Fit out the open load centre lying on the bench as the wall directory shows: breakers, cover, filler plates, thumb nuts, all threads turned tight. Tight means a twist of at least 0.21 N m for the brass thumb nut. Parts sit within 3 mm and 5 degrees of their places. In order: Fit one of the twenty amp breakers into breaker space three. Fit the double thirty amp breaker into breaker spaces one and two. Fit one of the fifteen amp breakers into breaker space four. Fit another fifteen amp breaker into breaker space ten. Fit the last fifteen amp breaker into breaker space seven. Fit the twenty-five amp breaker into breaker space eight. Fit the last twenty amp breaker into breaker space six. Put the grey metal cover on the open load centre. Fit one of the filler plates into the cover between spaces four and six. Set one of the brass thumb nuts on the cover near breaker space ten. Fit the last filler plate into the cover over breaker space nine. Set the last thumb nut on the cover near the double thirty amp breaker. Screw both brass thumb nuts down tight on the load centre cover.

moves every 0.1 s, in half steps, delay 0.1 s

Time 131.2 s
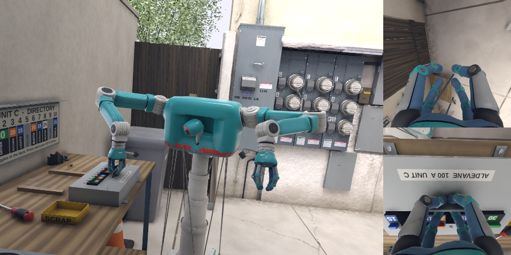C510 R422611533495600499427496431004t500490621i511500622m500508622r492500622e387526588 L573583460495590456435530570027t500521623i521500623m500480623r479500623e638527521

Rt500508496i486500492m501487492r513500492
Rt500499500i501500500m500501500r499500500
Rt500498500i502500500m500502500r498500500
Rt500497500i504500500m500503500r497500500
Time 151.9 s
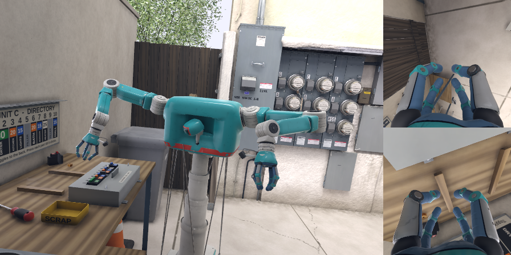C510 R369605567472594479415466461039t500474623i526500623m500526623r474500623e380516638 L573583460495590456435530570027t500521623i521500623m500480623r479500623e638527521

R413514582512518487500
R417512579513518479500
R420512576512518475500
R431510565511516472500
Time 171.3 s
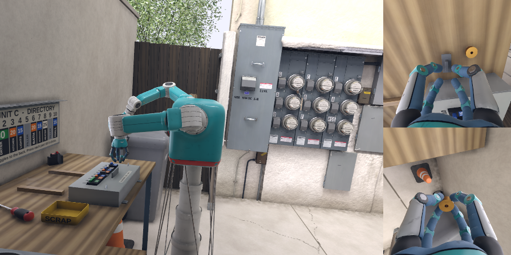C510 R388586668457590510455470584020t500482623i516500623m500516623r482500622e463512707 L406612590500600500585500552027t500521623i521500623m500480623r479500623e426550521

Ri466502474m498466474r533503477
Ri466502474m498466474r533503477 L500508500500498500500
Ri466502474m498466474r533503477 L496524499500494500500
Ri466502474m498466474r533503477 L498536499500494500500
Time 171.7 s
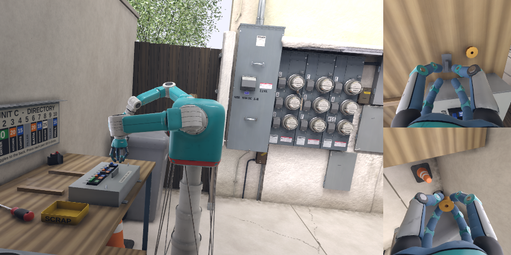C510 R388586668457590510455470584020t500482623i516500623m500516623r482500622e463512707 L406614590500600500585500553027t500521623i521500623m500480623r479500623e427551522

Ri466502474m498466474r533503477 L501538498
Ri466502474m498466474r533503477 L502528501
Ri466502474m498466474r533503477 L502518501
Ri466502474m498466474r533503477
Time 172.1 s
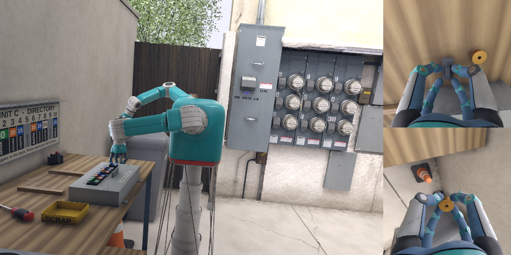C510 R388586668457590510455470584020t500482623i516500623m500516623r482500622e463512707 L406621590500600500584500555027t500521623i521500623m500480623r479500623e428555523

Ri466502474m498466474r533503477 L503500499
Ri466502474m498466474r533503477 Lt500497500i497500500m500502500r503500500
Ri466502474m498466474r533503477 Lt500494500i495500500m500504500r505500500
Ri466502475m498466474r533503477 Li495500500m500504500r505500500
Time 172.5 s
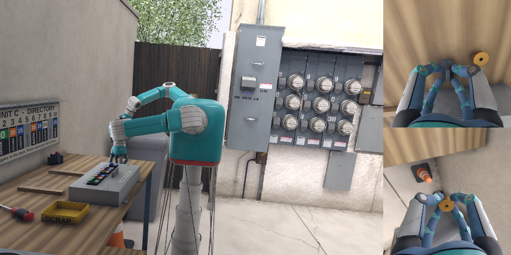C510 R388586668457590510455470584020t500482623i516500623m500516623r482500622e463512707 L406622590500600500584500555027t500520623i520500623m500480623r480500623e428555523

Ri466502475m498466474r533503477 Lt500494500i495500500m500505500r505500500
Ri466502474m498466474r533503477 Lt500494500i494500500m500505500r506500500
Ri466502474m498466474r533503477 Lt500494500i494500500m500505500r506500500
Ri466502474m498466474r533503477 Lt500500499i499500500m500505500r506500500
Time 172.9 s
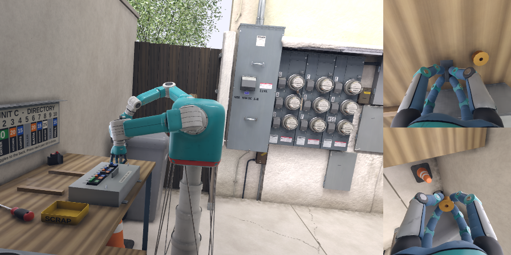C510 R388586668457590510455470584020t500482623i516500623m500516623r482500622e463512707 L406622590500600500584500555013t500512624i514500624m500485623r486500624e428555522

Ri466502475m498466474r533503477 Lt500495497i492500496m500506497r507500496
Ri466502475m498466474r533503477 Lt500481488i474500482m500524484r524500483
Ri466502475m498466474r533503477 Lt500471478i462500466m500536467r536500466
Ri466502474m498466474r533503477 Lt500469473i459500458m500539460r539500459
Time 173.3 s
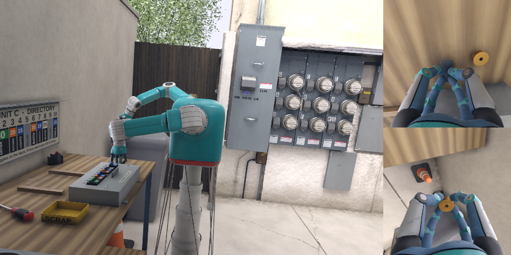C510 R388586668457590510455470584020t500482623i516500623m500516623r482500622e463512707 L406622590500600500584500555008t500510623i512500623m500488622r490500622e428555522

Ri466502474m498466474r533503477 Lt500470474i460500459r539500460
Ri466502475m498466474r533503477 Lt500471475
Ri466502475m498466474r533503477
Ri466502475m498466474r533503477 Li460500460
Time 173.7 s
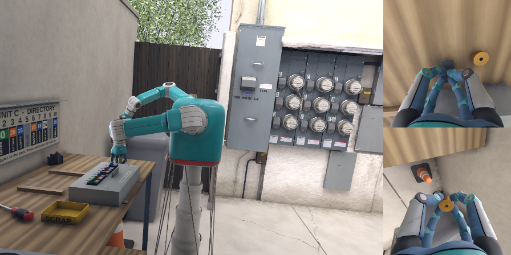C510 R388586668457590510455470584020t500482623i516500623m500516623r482500622e463512707 L406622590500600500584500555007t500509622i512500622m500488622r490500622e428555522

Ri466502474m498466474r533503477 L502496501
Ri466502474m498466474r533503477 L502484501
Ri466502475m498466474r533503477 L501466498500502500500
Ri466502475m498466474r533503477 L500448487500512500500
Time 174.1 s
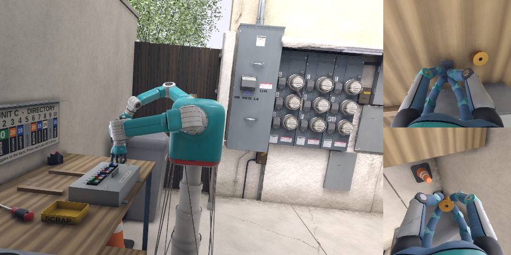C510 R388586668457590510455470584020t500482623i516500623m500516623r482500622e463512707 L406620590500600500584500555007t500509622i512500622m500488622r490500622e427553522

Ri466502475m498466474r533503477 L502434477501524503500
Ri466502474m498466474r533503477 L501418468501536503500
Ri466502474m498466474r533503477 L500404460501546503500e484452445
Ri466502475m498466474r533503477 L501396451502556501500e487448438
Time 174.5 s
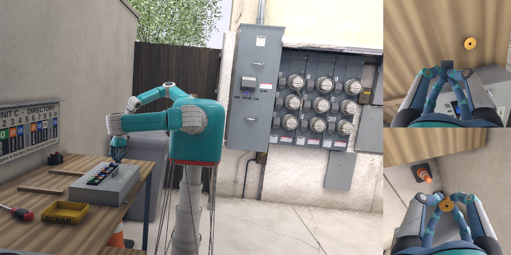C510 R388586668457590510455470584020t500482623i516500623m500516623r482500622e463512707 L405605585499600501593501536007t500509622i512500622m500488622r490500622e424544513

Ri466502475m498466474r533503477 L502394443501564503500e490444434
Ri466502475m498466474r533503477 L500412436501572503500e496452430
Ri466502474m498466474r533503477 L503440430501578503500e501470428
Ri466502474m498466474r533503477 L502480432499578502500e505496436
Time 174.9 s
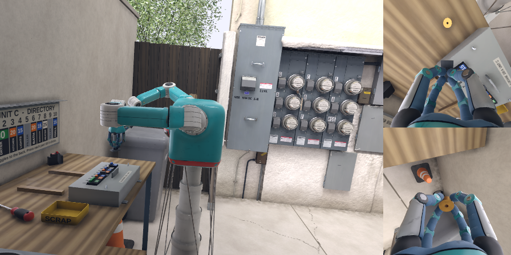C510 R388586668457590510455470584020t500482623i516500623m500516623r482500622e463512707 L406585572498600503599503487007t500509622i512500622m500488622r490500622e423534498

Ri466502475m498466474r533503477 L502518437500574500500t500472477m500539460e508514439
Ri466502475m498466474r533503477 L501534447500564500500e510520446
Ri466502475m498466474r533503477 L502536456500552500500
Ri466502475m498466474r533503477 L502536467500540500500
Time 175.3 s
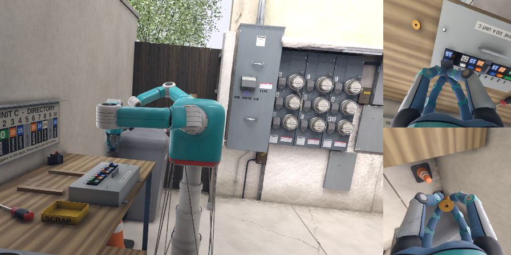C510 R388586668457590510455470584020t500482623i516500623m500516623r482500622e463512707 L406589559499600504579504439007t500509622i512500622m500488622r490500622e425538486

Ri466502475m498466474r533503477 L503538475500530500500
Ri466502475m498466474r533503477 L503534486500518500500
Ri466502475m498466474r533503477 L502524494
Ri466502475m498466474r533503477 L503512499
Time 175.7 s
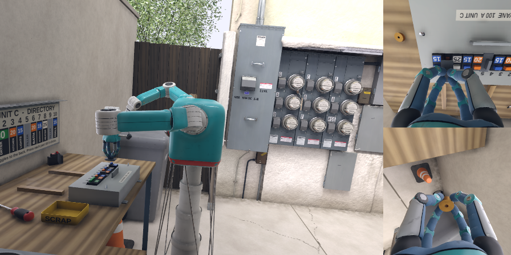C510 R388586668457590510455470584020t500482623i516500623m500516623r482500622e463512707 L406597554499600504566504425007t500509622i512500622m500488622r490500622e426542482

Ri466502475m498466474r533503477 L502502501
Ri466502475m498466474r533503477
Ri466502475m498466474r533503477
Ri466502475m498466474r533503477
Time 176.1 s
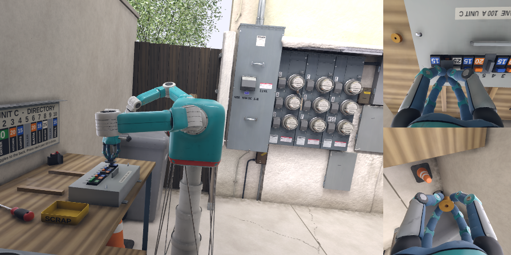C510 R388586668457590510455470584020t500482623i516500623m500516623r482500622e463512707 L406598554499600504567504425007t500509622i512500622m500488622r490500622e426542483

Ri466502475m498466474r533503477
Ri466502475m498466474r533503477 Lm501539459
Ri466502475m498466474r533503477
Ri466502475m498466474r533503477 L502498501
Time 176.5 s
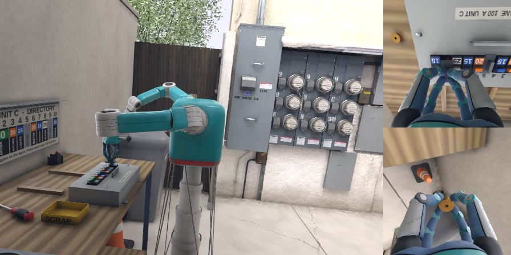C510 R388586668457590510455470584020t500482623i516500623m500516623r482500622e463512707 L406598554499600504567504426007t500509622i512500622m500488622r490500622e426542483

Ri466502475m498466474r533503477 L505506504499500502500
Ri466502475m498466474r533503477 L509516505499498504500
Ri466502475m498466474r533503477 L507522505
Ri466502475m498466474r533503477 L504526501
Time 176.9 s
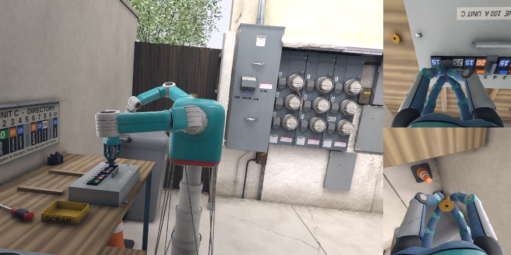C510 R388586668457590510455470584020t500482623i516500623m500516623r482500622e463512707 L407601555498600504567504426007t500509622i512500622m500488622r490500622e426543483

Ri466502475m498466474r533503477 L502524501
Ri466502474m498466473r533503476 L502516501
Ri466502474m498466473r533503476 L502508501
Ri466502475m498466474r533503477
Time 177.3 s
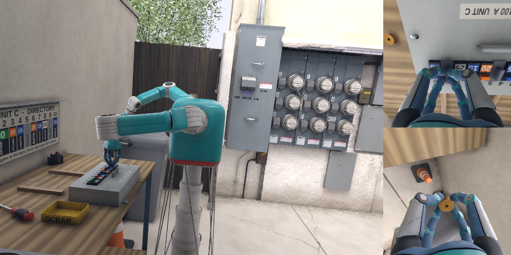C510 R388586668457590510455470584020t500482623i516500623m500516623r482500622e463512707 L407606555498600503567504426007t500509622i512500622m500488622r490500622e426546484

Ri466502475m498466474r533503477 L503498499
Ri466502475m498466474r533503477
Ri466502475m498466474r533503477 Lt500472478m501539458
Ri466502474m498466473r533503476
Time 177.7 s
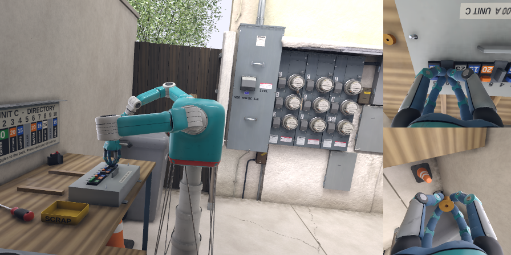C510 R388586668457590510455470584020t500482623i516500623m500516623r482500622e463512707 L407606555498600504567504426007t500509622i512500622m500488622r490500622e426546484

Ri466502474m498466473r533503476
Ri466502475m498466474r533503477 L502504501
Ri466502475m498466474r533502477 L502512501
Ri466502475m498466474r533502477 L502518501
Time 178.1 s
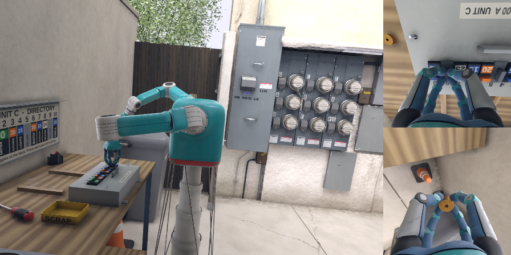C510 R388586668457590510455470584020t500482623i516500623m500516623r482500622e463512707 L407607555498600504567504426007t500509622i511500622m500488622r490500622e426546484

Ri466502474m498466473r533503476 L504526501
Ri466502474m498466473r533502476 L504530501t500471475m500539461
Ri466502475m498466474r533502477 L503532499
Ri466502475m498466474r533502477 L504532501
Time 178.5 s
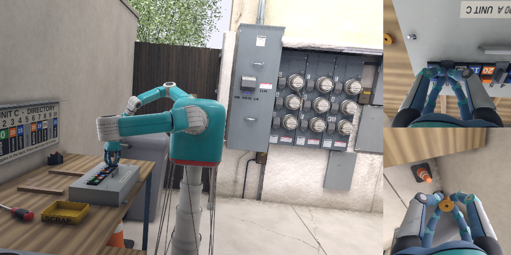C510 R388586668457590510455469584020t500482623i516500623m500516623r482500622e463512707 L407607555496600504567505426007t500509622i511500622m500488622r490500622e426547484

Ri466502475m498466474r533502477
Ri466502474m498466473r533502476
Ri466502474m498466473r533502476
Ri466502475m498466474r533502477
Ri466502475m498466474r533502477
Ri466502475m498466474r533502477
Ri466502474m498466473r533502476 L502524501
Ri466502474m498466473r533502476 L502514501
Ri466502475m498466474r533502477 L502504501
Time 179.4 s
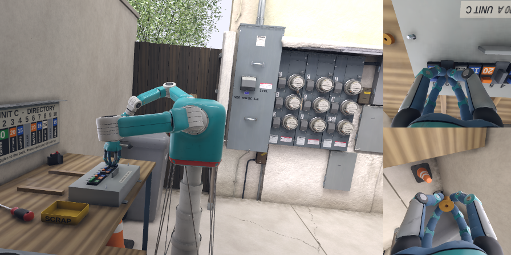C510 R388586668457590510455469584020t500482623i516500623m500516623r482500622e463512707 L407607555496600504567505426007t500509622i511500622m500488622r490500622e426547483

Ri466502475m498466474r533502477 L504494501501500498500
R500496500i466502475m498466474r533502477 L504490501
Ri466502474m498466473r533502476 L502486501
Ri466502474m498466473r533502476
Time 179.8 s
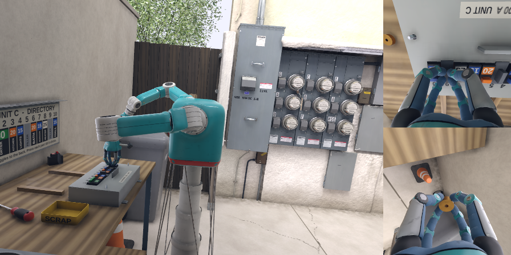C510 R388586668457590510455470584020t500482623i516500623m500516623r482500622e463512707 L407606555498600504567505426007t500509622i511500622m500488622r490500622e426546483

Ri466502475m498466474r533502477
Ri466502475m498466474r533502477
Ri466502475m498466474r533502477
Ri466502474m498466473r533502476
Ri466502474m498466473r533502476
Ri466502475m498466474r533502477 Lt500471476i461500461m500538463r538500462
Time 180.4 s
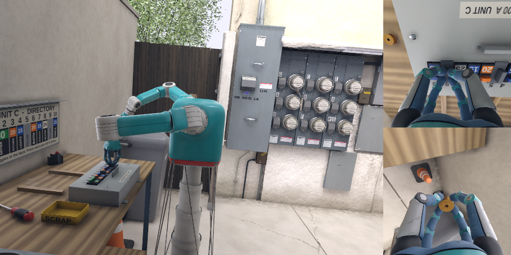C510 R388586668457590510455470584020t500482623i516500623m500516623r482500622e463512707 L407606555497600504567505426007t500509622i511500622m500488622r490500622e426546483

Ri466502475m498466474r533502477 L502498501t500476482i466500471m500533472r533500471
Ri466502475m498466474r533502477 L502504501t500482488i473500480m500526481r526500481
Ri466502474m498466473r533502476 Lt500492495i487500493m500512493r512500493
Ri466502474m498466473r533502476 Lt500501500i501500500m500499500r499500500
Ri466502475m498466474r533502477 Lt500501500i502500500m500498500r498500500
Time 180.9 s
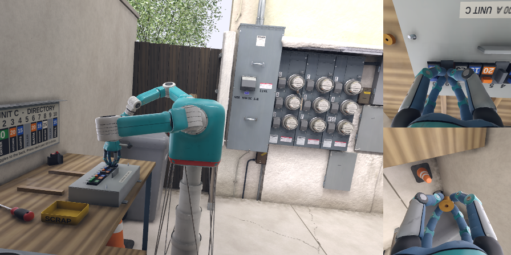C510 R388586668457590510455470584020t500482623i516500623m500516623r482500622e463512707 L407607555497600504567505426009t500510622i512500623m500488622r489500622e426546483

Ri466502475m498466474r533502477 L504498500t500502500i502500500m500497500r497500500
Ri466502475m498466474r533502477 Lt500502500i502500500m500497500r497500500
Ri466502474m498466473r533502476
Ri466502474m498466473r533502476 Lt500502499i502500499
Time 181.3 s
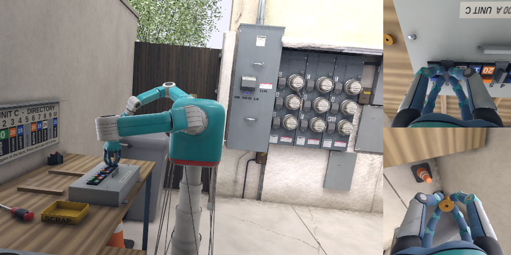C510 R388586668457590510455470584020t500482623i516500623m500516623r482500622e463512707 L407607555497600504567505426014t500513623i515500623m500485622r487500622e426546483

Ri466502475m498466474r533502477 Lm500498500r497500500
Ri466502475m498466474r533502477 Lm500497500
Ri466502474m498466473r533502476 Li500500501
Ri466502474m498466473r533502476 Li500500501r497500501
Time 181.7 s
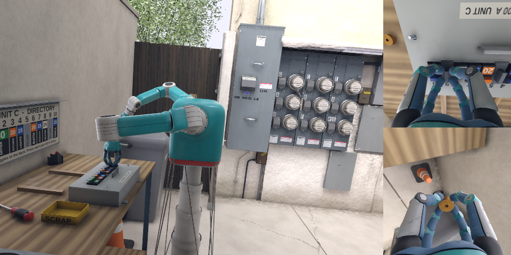C510 R388586668457590510455470584020t500482623i516500623m500516623r482500622e463512707 L407607555497600504567505426017t500515622i516500622m500485622r486500622e426546483

Ri466502475m498466474r533502477 Lt500499500m500497501
Ri466502475m498466474r533502477 Lr497500501
Ri466502474m498466473r533502476
Ri466502474m497466473r533502476 Lm500497502r496500502
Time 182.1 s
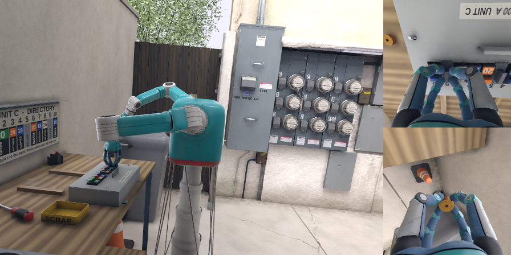C510 R388586668457590510455470584020t500482623i516500623m500516623r482500622e463512707 L407607555497600504567505426016t500514622i516500623m500484621r486500621e426546483

Ri466502475m497466474r533502477 L500490500
Ri467502475m497466474r533502477 L500482500
Ri466502474m497466473r533502476 L500476500m500497501
Ri466502474m497466473r533502476 L503474499t500501501m500501500r499500500
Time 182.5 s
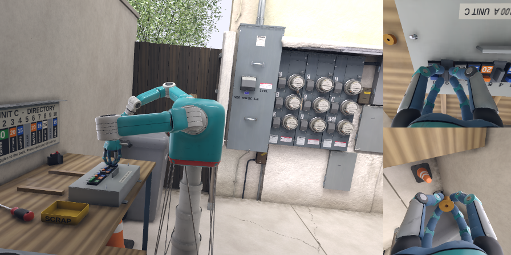C510 R388586668457590510455470584020t500482623i516500623m500516623r482500622e463512707 L407605555498600504567505426018t500514622i516500623m500482623r483500623e426545483

Ri466502475m497466474r533502477 L502480501t500502501r501500500
Ri467502475m497466474r533502477 L502488501t500503501r501500500
Ri466502474m497466473r533502476 L500492500i501500500
Ri466502474m497466473r533502476
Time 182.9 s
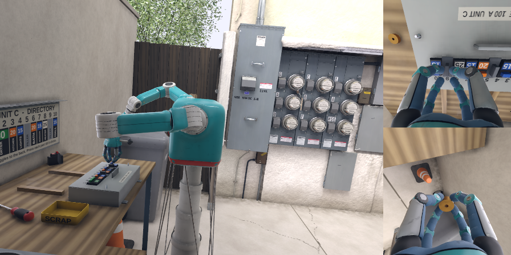C510 R388586668457590510455470584020t500482623i516500623m500516623r482500622e463512707 L407601555498600504567505426019t500516623i516500623m500483623r483500623e426543483

Ri467502475m497466474r533502477
Ri467502475m497466474r533502477 L503498499
Ri467502475m497466474r533502477 Lt500503500i503500500m500497500r497500500
Ri467502474m497466473r533502476 L507498509500496500500t500509500i509500500m500491500r490500500
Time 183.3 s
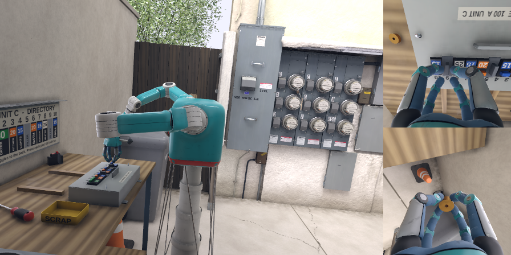C510 R388586668457590510455470584020t500482623i516500623m500516623r482500622e463512707 L407601555498600504567505426020t500517623i517500623m500483623r483500623e426543483

Ri467502474m497466473r533502476 L511498521501488503500m500491500r491500500
Ri467502475m497466474r533502477 L517498540503478503500
Ri467502475m497466474r533502477 L526498557503468503500
Ri467502475m497466474r533502477 L532502574504458501500
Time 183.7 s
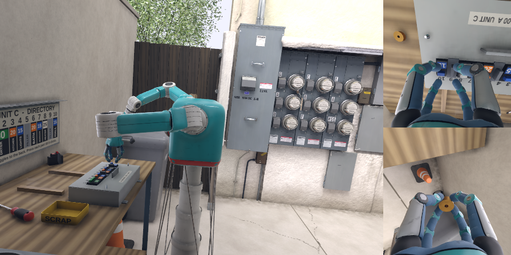C510 R388586668457590510455470584020t500482623i516500623m500516623r482500622e463512707 L409601562496600505576507435037t500525623i525500623m500475623r475500623e425544489

Ri467502475m497466474r533502477 L536506586504450501500
Ri467502475m497466474r533502477 L538512591501448498500
Ri467502475m497466474r533502477 L537518589498450493500
Ri467502475m497466474r533502477 L533522578496454492500
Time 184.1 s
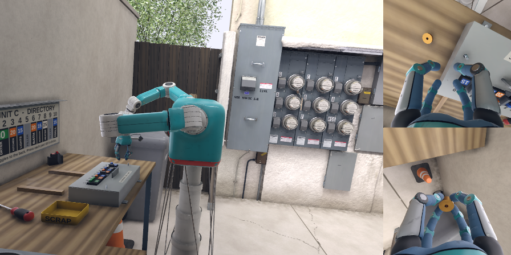C510 R388586668457590510455470584020t500482623i516500623m500516623r482500622e463512707 L416603578494600505592507462038t500526623i526500623m500474623r474500623e424547503

Ri467502475m497466474r533502477 L529524566494462493500
Ri467502475m497466474r533502477 L522528549496472494500
Ri467502475m497466474r533502477 L516534532498482495500
Rt499522486i467502475m497466473r533502476 L507532515499490497500e512528519
